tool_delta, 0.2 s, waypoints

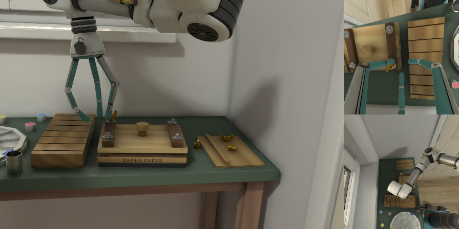R -170 300 915, 16 98 -8, -87 18 47, 45, tips 0 -30 200, 24 14 200, -25 14 200. Base. Camera 380, 2 30 95, 100 -5 0

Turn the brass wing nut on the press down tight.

R471518497499500500497t500506499i500500500m500500500 B500500500
